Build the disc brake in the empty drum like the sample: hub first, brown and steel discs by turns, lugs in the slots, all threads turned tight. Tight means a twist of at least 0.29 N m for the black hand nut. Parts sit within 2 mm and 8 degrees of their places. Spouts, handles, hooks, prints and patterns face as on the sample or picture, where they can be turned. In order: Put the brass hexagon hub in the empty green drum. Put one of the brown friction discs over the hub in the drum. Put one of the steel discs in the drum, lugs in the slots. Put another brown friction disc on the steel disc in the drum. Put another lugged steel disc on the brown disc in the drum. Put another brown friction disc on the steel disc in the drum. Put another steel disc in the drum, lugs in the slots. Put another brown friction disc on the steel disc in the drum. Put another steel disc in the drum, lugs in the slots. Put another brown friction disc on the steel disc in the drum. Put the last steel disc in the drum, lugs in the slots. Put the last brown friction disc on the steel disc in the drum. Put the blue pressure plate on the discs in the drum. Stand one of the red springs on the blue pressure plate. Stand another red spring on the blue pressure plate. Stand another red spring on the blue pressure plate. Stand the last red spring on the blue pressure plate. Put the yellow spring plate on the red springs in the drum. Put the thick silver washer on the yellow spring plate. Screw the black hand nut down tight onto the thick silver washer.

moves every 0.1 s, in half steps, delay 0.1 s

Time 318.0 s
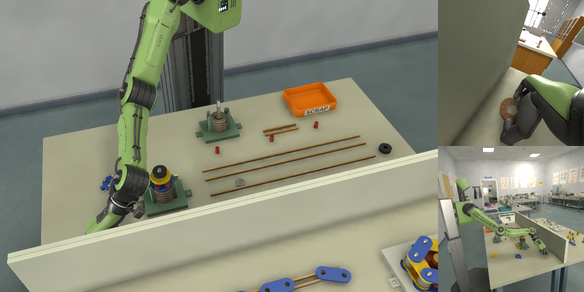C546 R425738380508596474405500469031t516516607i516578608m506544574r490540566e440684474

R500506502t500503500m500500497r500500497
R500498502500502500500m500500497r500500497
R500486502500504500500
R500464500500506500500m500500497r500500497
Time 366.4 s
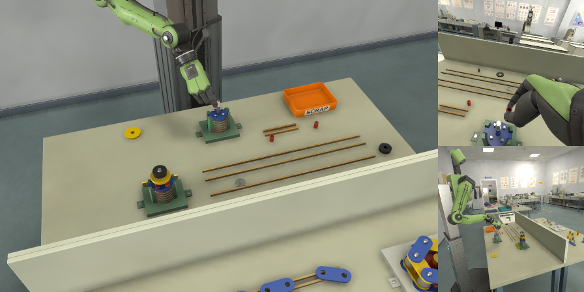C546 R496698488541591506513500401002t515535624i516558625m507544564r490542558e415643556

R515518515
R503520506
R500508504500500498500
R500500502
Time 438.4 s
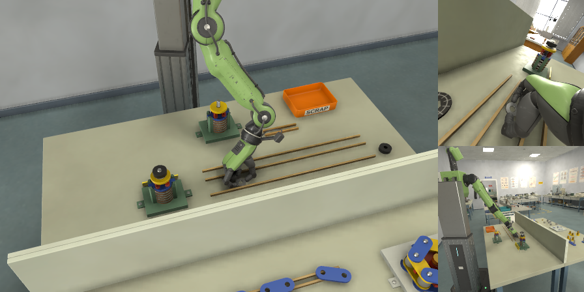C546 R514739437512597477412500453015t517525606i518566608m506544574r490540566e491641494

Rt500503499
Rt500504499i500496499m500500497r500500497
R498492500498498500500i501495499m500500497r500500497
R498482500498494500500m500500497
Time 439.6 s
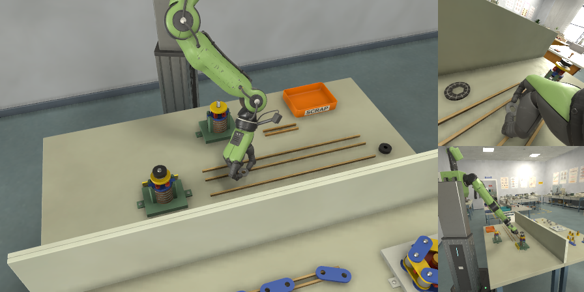C546 R517729440519597487435502424015t517526607i518567608m506544564r490542557e474634490

R523496530510462501500
R523496532510462499500
R521494534508462499500
R519492534508462501500
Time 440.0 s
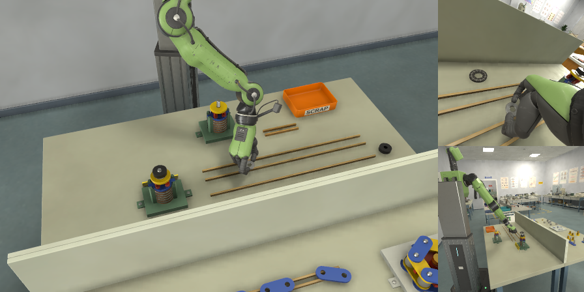C546 R521728447520598499458508410015t517526607i518567608m506545564r490542557e470632490

R520492536506462501500
R520492538506462499500
R518490538506462499500
R516488541506462499500
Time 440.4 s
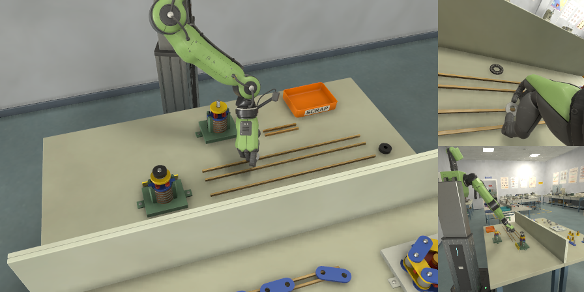C546 R525726454518598509484512402015t517526607i518567608m506545564r490542557e466629489

R516486543504462500500
R514486545504462500500
R514484545504462498500
R512484545504462498500
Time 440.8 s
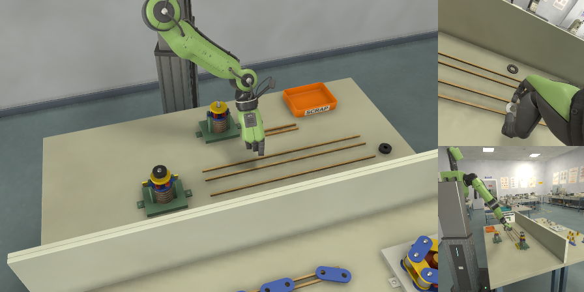C546 R528724463514598517510515402015t517526607i518567608m506545564r490542557e462627489

R513482547502462498500
R511482547502462498500
R511478549502462496500
R509478549502462496500
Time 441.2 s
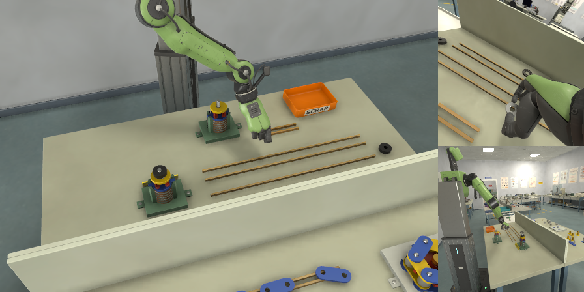C546 R531720472511597522537516408015t517526607i518567608m506545564r490542557e458624489

R507476552501462494500
R507476552501462494500
R505472552499462494500
R505470552499462492500
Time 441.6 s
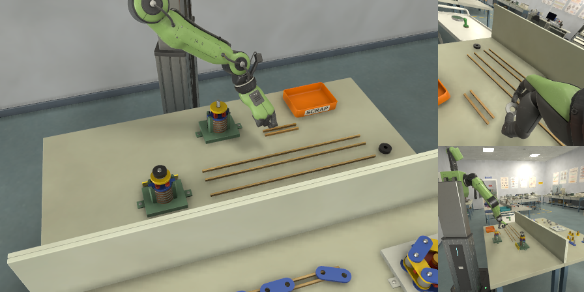C546 R533715483508597524561515422015t517526607i518567608m506545564r490542557e455621488

R503470552499462492500
R503470554497462492500
R503466554497464490500
R501464554497464490500
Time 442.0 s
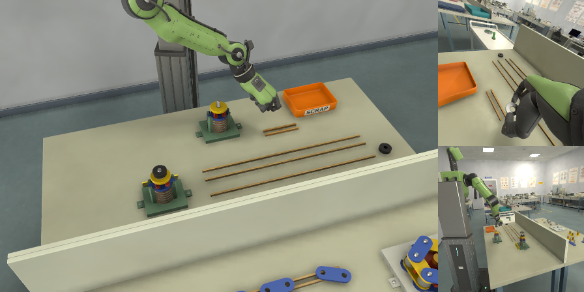C546 R534709493507597525580509441015t517526607i518567608m506545564r490542557e451618488

R501466550497466490500
R500468544497470490500
R499474532499478492500
R498482522499484494500
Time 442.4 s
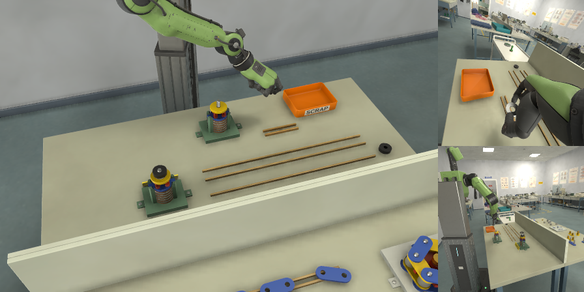C546 R534702503508597524592502460015t517526607i518567608m506545564r490542557e448614488

R499490512
hold
hold
hold
B500500497
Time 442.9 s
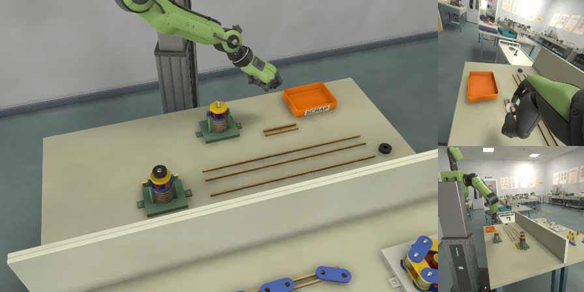C546 R534700505509597524594500465015t517526607i518567608m506545564r490542557e447613488

B500500486
B500500470
B500500453
R498500500 B500500441
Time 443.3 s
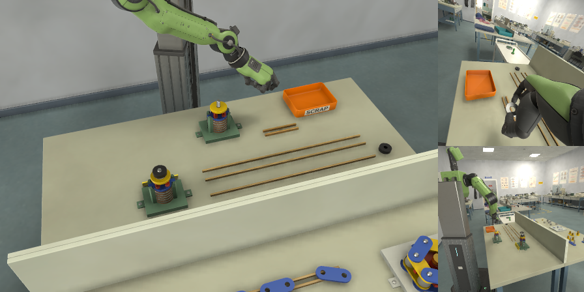C546 R530700503510597524592501460015t517526607i518567608m506545564r490542557e444613489

B500500432
B500500427
R500500500 B500500424
B500500426
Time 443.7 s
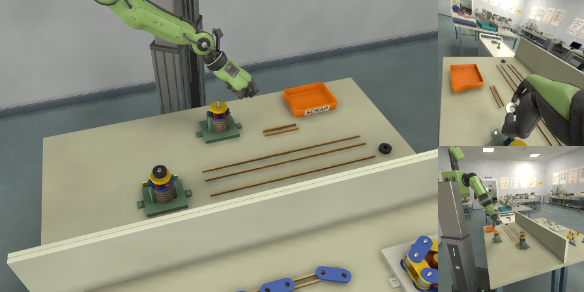C546 R514700496514597521582500443015t517526607i518567608m506545564r490542557e428613498

B500500432
B500500442
B500500454
B500500468
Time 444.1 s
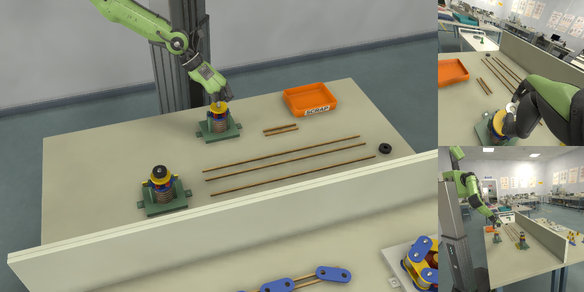C546 R497700492518597519570500429015t517526607i518567608m506545564r490542557e413613511

B500500485
hold
R502500500
hold
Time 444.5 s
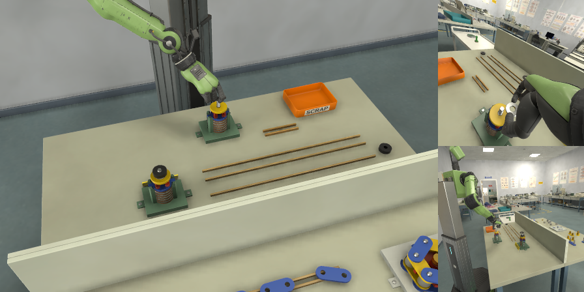C546 R494700492519597518567500426015t517526607i518567608m506545564r490542557e409613516

hold
hold
R500502500
R500504500
hold
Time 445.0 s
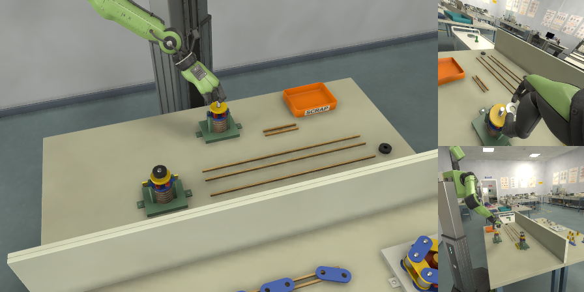C546 R494700492519597518567500426015t517526607i518567608m506545564r490542557e409613516

hold
hold
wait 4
R515508511502512500500
R526514522504522502500
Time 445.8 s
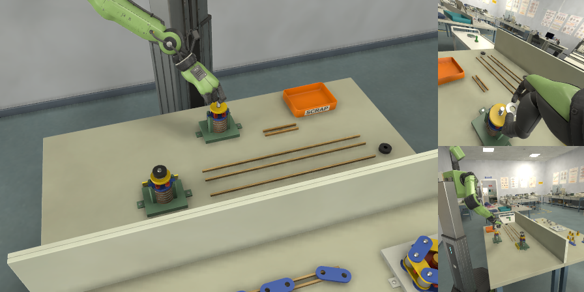C546 R494701492519597517567500426015t517526607i518567608m506545564r490542557e409613516

R524518520504520502500
R511518511502510502500
R502518502500504500500
R500516498500502500500
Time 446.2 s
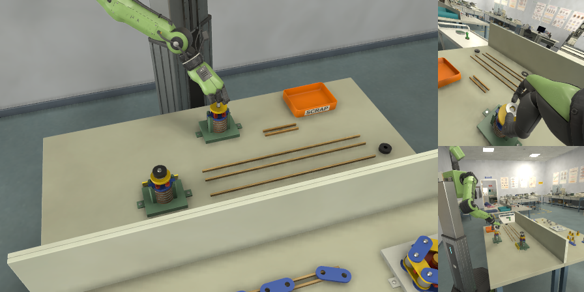C546 R498705495520596517557503418015t517526607i518567608m506545564r490542557e413621527

R500522498500504500500
R500528502500504500500
R500526502500504500500
R500518500
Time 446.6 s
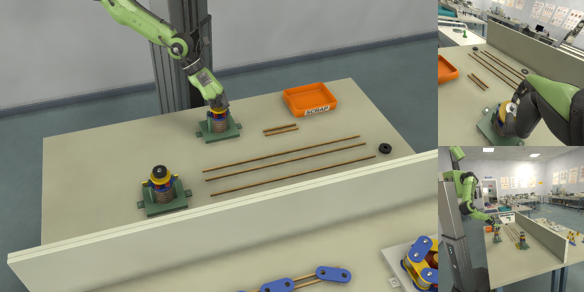C546 R498710495521596517556502417015t517526607i518567608m506545564r490542557e415625530

R500510500i501494497r500501500
hold
hold
hold
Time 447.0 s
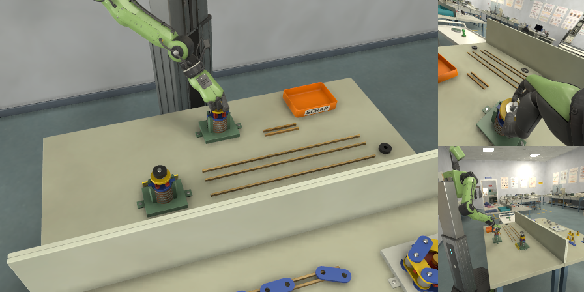C546 R498711495521596517555502417015t517526607i518567608m506545564r490543557e416626532

Rt500501500i501497499
Rt500499500i500499500
Rt500498500i500502500
Rt500497500i500503500
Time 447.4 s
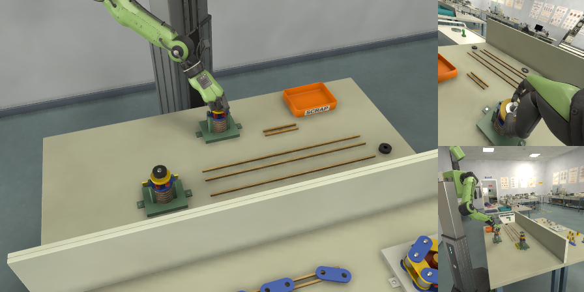C546 R498711495521596517555502417015t517526607i518567608m506545564r490543557e416626532

Rt499496500i499505500
Ri499504500m500499503r500499503
Rm500499506r500498506
Rr500499505
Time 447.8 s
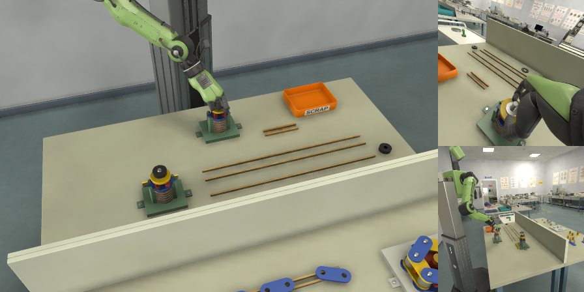C546 R498711495521596517555502417021t516521607i517571608m506544566r490542558e416626532

Rm500500504r500499503
hold
R500498500
hold
R500486500m500500501r500500501
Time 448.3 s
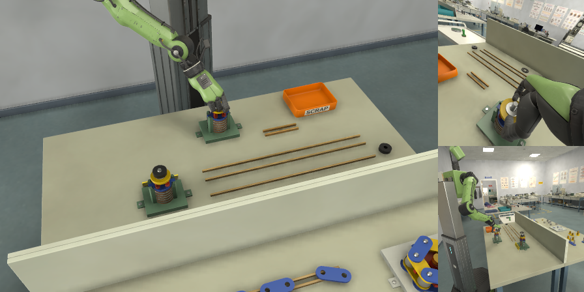C546 R498711495521596517555502417022t516521607i517572608m506544571r490541563e416626532

R500466500500496500500m500500502r500500502
R502440496500490500500m500500503
R503416490498484502500r500499502
R515420470494484505500
